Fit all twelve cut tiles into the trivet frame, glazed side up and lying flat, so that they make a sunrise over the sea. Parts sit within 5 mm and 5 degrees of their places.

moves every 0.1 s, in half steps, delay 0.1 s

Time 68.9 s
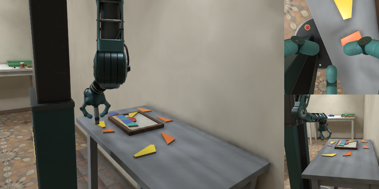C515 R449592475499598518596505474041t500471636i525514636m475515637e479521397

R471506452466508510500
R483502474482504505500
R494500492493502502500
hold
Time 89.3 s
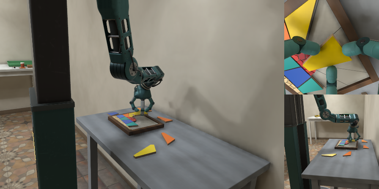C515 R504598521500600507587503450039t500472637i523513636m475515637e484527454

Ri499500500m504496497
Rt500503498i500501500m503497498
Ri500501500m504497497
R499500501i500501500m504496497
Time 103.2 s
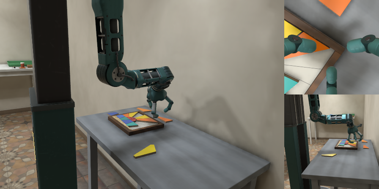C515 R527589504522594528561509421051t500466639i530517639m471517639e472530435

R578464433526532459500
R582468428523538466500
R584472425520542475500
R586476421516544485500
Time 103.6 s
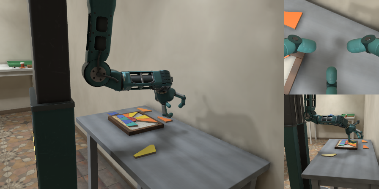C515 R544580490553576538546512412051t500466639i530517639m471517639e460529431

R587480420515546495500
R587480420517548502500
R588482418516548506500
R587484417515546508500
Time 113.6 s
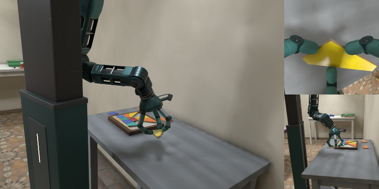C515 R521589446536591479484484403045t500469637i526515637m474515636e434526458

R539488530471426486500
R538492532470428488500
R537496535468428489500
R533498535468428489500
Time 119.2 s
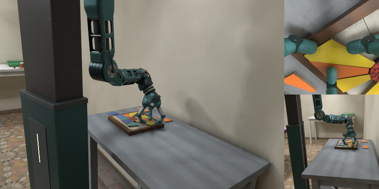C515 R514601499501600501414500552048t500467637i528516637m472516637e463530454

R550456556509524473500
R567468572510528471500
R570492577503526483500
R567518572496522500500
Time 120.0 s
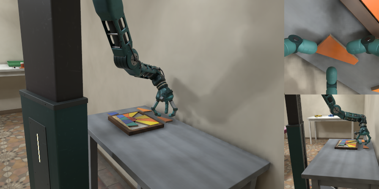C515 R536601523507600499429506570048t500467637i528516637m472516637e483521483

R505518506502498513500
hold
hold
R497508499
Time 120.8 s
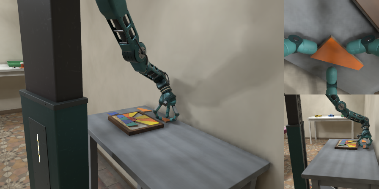C515 R537607524500600500428500569048t500467637i528516637m472516637e491514491

hold
R500500500
hold
Rt500503500i497498500m502499500
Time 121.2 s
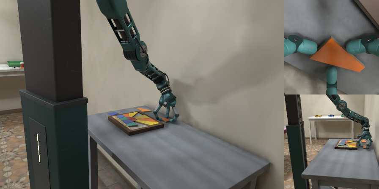C515 R537608524500600500428500569048t500467637i528516637m472516637e492513493

Rt500505500i495497500m504498500
Rm504497500
Rt500504500i496497500m505497500
Rt500505500i495497500m505497500
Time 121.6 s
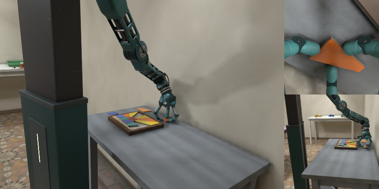C515 R537608524500600500428500569039t500472637i524514637m476514637e492513493

Rt500501499i498499499m502499499
Rt500503498i496497497m504498497
Ri495497496m505497496
Ri495497497
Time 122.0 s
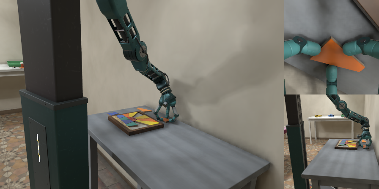C515 R537608524500600500428500569038t500473637i524514637m476514637e492513492

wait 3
R500494500
R500488500501500497500
R496480497500504491500
R493474495499508485500
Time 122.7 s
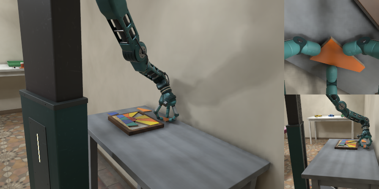C515 R537607524501600500428500569038t500473637i524514637m476514637e491514491

R488462490503512474500
R483452484508512467500
R473452473514510466500
R463456462518508469500
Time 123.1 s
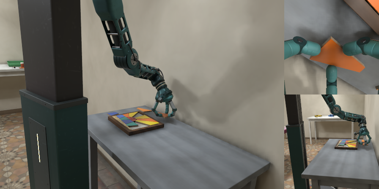C515 R536599522517598502434510575038t500473637i524514637m476514637e481522482

R448466450519502479500
R438478439516496492500
R429492428507492510500
R425504426495492525500
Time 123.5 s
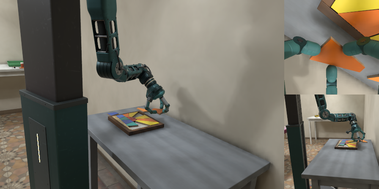C515 R526592513532594513437510577038t500473637i524514637m476514637e466529461

R427520429484490535500
R431534438478490537500
R445538452480490532500
R463534465485492523500
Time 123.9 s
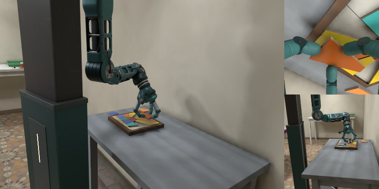C515 R510595498511599507431503572038t500473637i524514637m476514637e460530449

R481520480
hold
hold
hold
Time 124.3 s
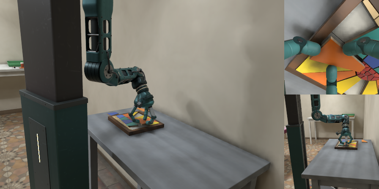C515 R505600493500600500428500570038t500473637i524514637m476514637e460530448

hold
R498504501498498501500
R498508501498496501500
R500510500
R500508500500498500500
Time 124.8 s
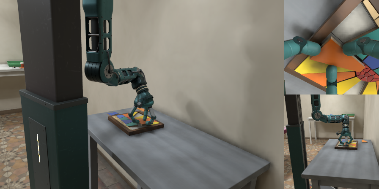C515 R504601493500600500427500569038t500473637i524514637m476514637e460530449

R500508500
R500508500
R500506500
hold
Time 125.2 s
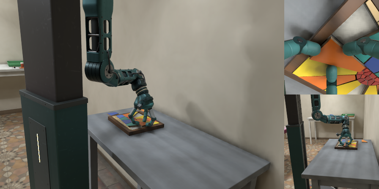C515 R504602493500600499427500568038t500473637i524514637m476514637e460530449

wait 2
Rt500502499i497499499m503499499
Rt500501500i499500500m501500500
Rt500499500i501501500m499501500
Rt500498500i502501500m498501500
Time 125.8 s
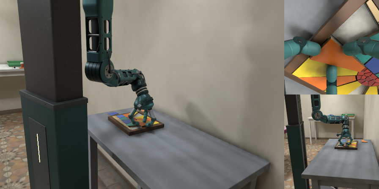C515 R504603493500600500427500568038t500473637i524514637m476514637e460530449

Rt500496500i503502500m497502500
hold
hold
hold
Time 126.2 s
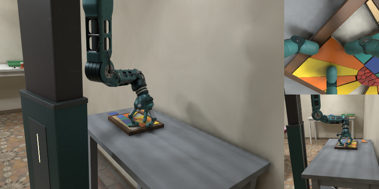C515 R504603493500600500427500568044t500470637i526515637m474515637e460530449

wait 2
R500496500t500499500i501501500m499501500
R499490503501500497500
R492476515511498490500
R482462531522496482500m500500499
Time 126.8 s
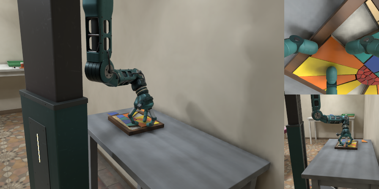C515 R504602493501600500427501568047t500468637i527516637m472516637e460530449

R469452551537494475500
R460450567546494471500
R451458578552492474500
R445470583553490481500
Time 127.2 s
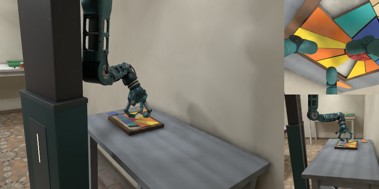C515 R499593504517596523424498565047t500468637i528516637m472516636e458529439

R436482587543486488500
R426494590525482492500
R419508589499480498500
R416522582474480502500
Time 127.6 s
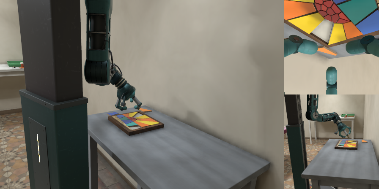C515 R486588522524583551418489556047t500468637i528516637m472516636e462529437

R420532569456480506500i500500499
R426540554445480511500
R438546542444478517500
R448550530446476518500
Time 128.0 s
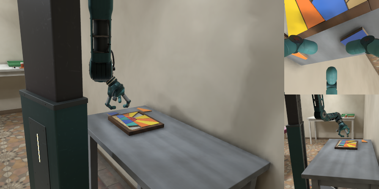C515 R470594536515594530411499545047t500468637i528516636m472516636e459529463

R464542518461480515500
R476532510473484513500
R487518502487490509500
hold
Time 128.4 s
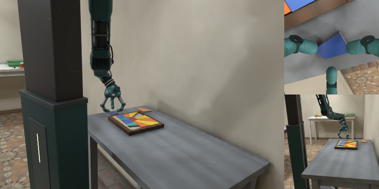C515 R460603540502600502405501531047t500468637i528516636m472516636e455524483

hold
R502500499
R500502500
R500508500
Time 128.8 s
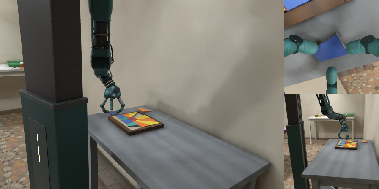C515 R460604540500600500405500530047t500468637i528516636m472516636e455523485

R502516499500502500500
R502518499
R500516500
hold
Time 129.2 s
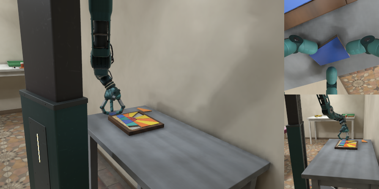C515 R460607540500600500405500531047t500468637i528516636m472516636e455523486

R500502500
hold
hold
Rt500504499i496498500m504498500
hold
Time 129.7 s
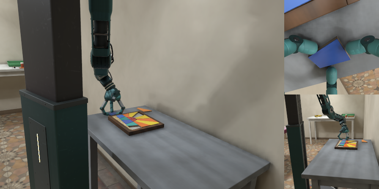C515 R460608540500600500405500531047t500468637i528516636m472516636e454522486

Ri496498500m504498500
Rt500505500i496498500m504498500
Ri496498500m504498500
Rt500499500i499500500m501500500
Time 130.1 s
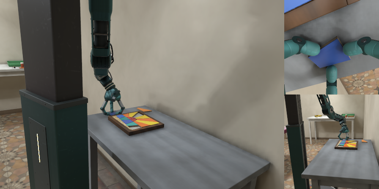C515 R460608540500600500405500531039t500472636i524514636m476514636e454522486

Rt500502498i497498498m504498497
Ri496498498m505497497
Rt500503498
hold
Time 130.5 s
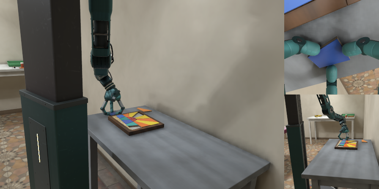C515 R460608540500600500405500531038t500472636i523513636m476514637e454522486

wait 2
R500496500
R500488500501500497500
R504474498509504491500
R510460493522510485500
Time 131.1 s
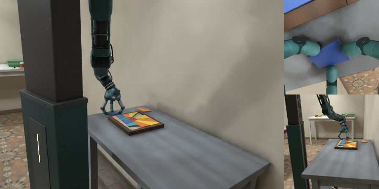C515 R460607540500600500405500531038t500472636i523513636m476514637e454523486

R516446483538516481500
R525436474550518480500
R539436463557518481500
R551444450559516484500
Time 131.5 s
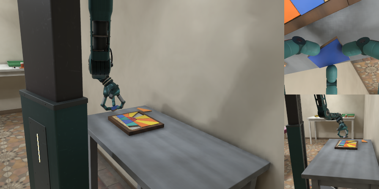C515 R464596538514596524409503540038t500472636i523513636m476514637e456528469

R566456431547514492500
R576470415530514501500
R575488405500516504500
R568506399473516509500
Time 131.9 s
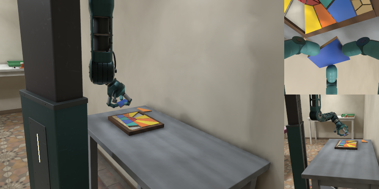C515 R477586525523583551413494550038t500472636i523513636m476514637e463530441

R556520401455510513500
R545528402448504517500
R536538402448500521500
R530548403453498526500
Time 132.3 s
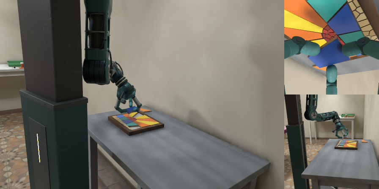C515 R489590504518595526418500557038t500472636i523513636m476514637e460528433

R523546420467496523500
R515536444480496519500i497498498m504496497
R508520471489498510500m504496497
R503508492m504496497
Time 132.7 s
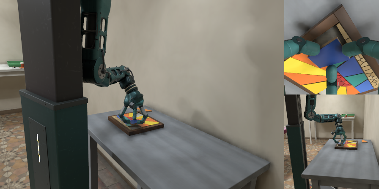C515 R493599486501600502416500555038t500472636i523513636m476514637e455528434

Rm504496497
Rm504496497
Rm504496497
R499502498m504496498
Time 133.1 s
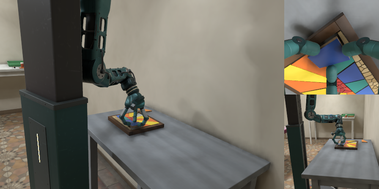C515 R494600485500600500416500554038t500472636i523513636m476514636e455528435

R497506499498498501500i498498499m504496498
R497508499m504496498
R501508502m504496497
R500510500m504496497
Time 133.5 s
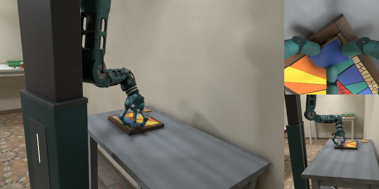C515 R493601485500600499416500554038t500472636i523513636m476514636e455529435

R500510500m504496497
R500506500m504496497
Rm504496498
Rm504496498
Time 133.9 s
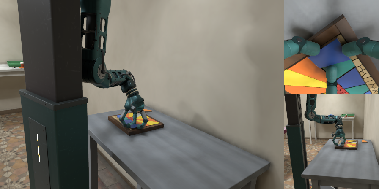C515 R493603485500600499416500554038t500472636i523513636m476514636e455529436

Rm504496498
Ri498499499m503497498
Rt500501500i499500500m501499500
Rt500499500i501500500m499500500
Rt500498500i501501500m499501500
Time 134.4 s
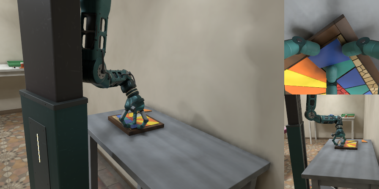C515 R493603485500600499416500554038t500472636i523513636m476514636e455529436

Rt500497500i502501500m498501500
Ri503502500m497501500
hold
Ri502501500
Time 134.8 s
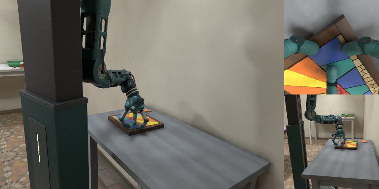C515 R493603485500600499416500554042t500469636i525514636m474515637e455529436

hold
hold
R500496500t500499500i502501500m499501500
R502490504502502499500
R505474520509504491500
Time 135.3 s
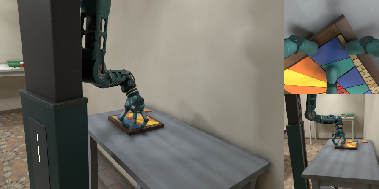C515 R493602485500600499416500554046t500468636i527516636m473516637e455529436

R512458539517506480500
R519448562529508468500
R527446581539510461500
R529456590545508460500
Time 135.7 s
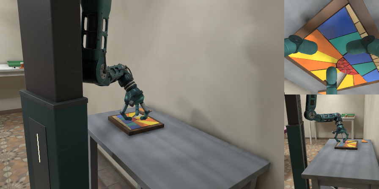C515 R497593495517598514419505558048t500468636i528516636m472516637e456528434

R530468597548506463500
R528480607548506467500
R525486613542508472500
R523490618522512482500
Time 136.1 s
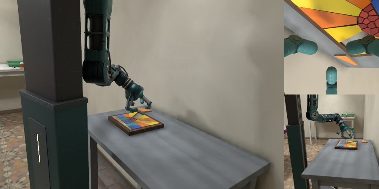C515 R504587517542580543424505564048t500468636i528516636m472516637e460529438

R521492619501514493500
R518492614479516508500
R514490605464516522500
R510482591459512534500
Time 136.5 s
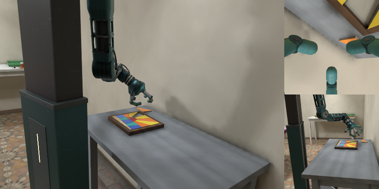C515 R508585541547581535431509572048t500468636i528516636m472516637e462529463

R506478580459506543500
R503472570462500550500
R502466564467496550500
R500468549477494543500
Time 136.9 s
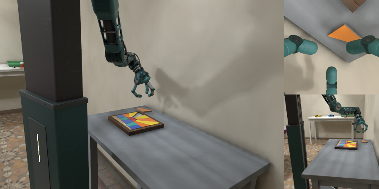C515 R508581556520598508430508571048t500468636i528516636m472516637e470516497

R499476534487494533500
R499488516495496518500
hold
hold
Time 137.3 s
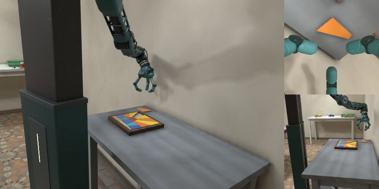C515 R508577562500600500427500569048t500468636i528516636m472516637e478502513

hold
hold
R500508500e500508500
R500522500e500522500
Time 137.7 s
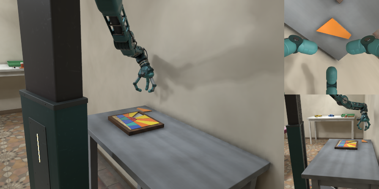C515 R508577562501600500427500569048t500468636i528516636m472516637e478502512

R500538500e501536502
R500548500e502540504
R501552502e503536505
R500548500e501540502
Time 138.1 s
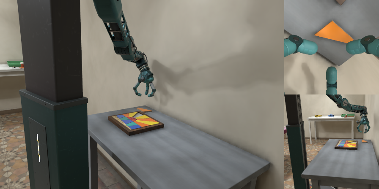C515 R507585562501600500427500568048t500468636i528516636m472516637e478508513

R500544500e500542500
R500540500e500542500
R500538500e500542500
R500538500e499544498
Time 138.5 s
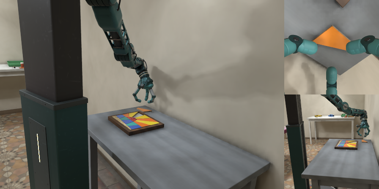C515 R508595562501600500427500569048t500468636i528516636m472516637e478516513

R499542498e500544500
R500540500e500542500
R500530500e500546496
R500516500e500534496
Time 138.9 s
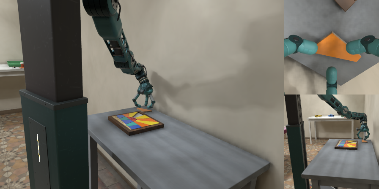C515 R507603562501600500427500569048t500468636i528516636m472516637e478525513

hold
hold
hold
R500500500
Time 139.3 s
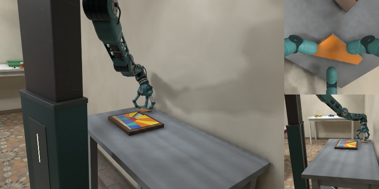C515 R507604562501600500427500569048t500468636i528516636m472516637e478529512

hold
R502506499
R502516499501500502500
R500520500
R500518500
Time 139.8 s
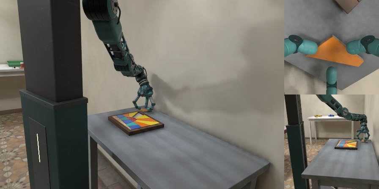C515 R508606562500600500427500569048t500468636i528516636m472516637e478528513

hold
R500504500
hold
hold
Rt500501500i498499500m501499500
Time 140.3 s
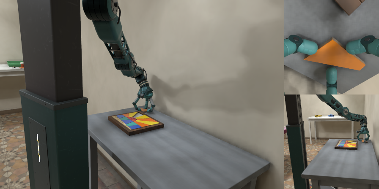C515 R508608562500600501427499569048t500468636i528516636m472516637e479527514

Rt500504500i496497500m504498500
hold
Ri496498500m505497500
Ri499500500m501500500
Rt500503499i497498498m503498498
